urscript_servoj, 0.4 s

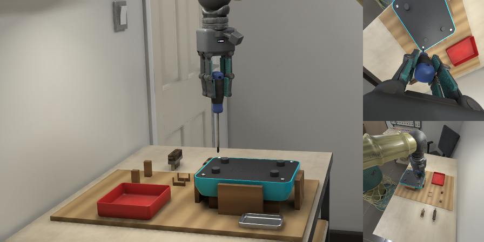R joints 140 26 56 102 -48 -77 110, 676 -38 1117, 0 0 -100, 80 60 1, 30. Torso joints 529. Base. Camera 394 1362 1339, 25 -95 -20, -97 -25 -4
servoj([2.4441, 0.4506, 0.9725, 1.7768, -0.8321, -1.3384, 1.9174])
rq_move(186)
set_torso([0.529])
set_base([0.000, 0.000, 0.0000])

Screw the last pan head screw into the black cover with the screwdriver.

servoj([2.3251, 0.5122, 1.1359, 1.7752, -0.9410, -1.4409, 1.0873])
rq_move(255)
set_torso([0.530])
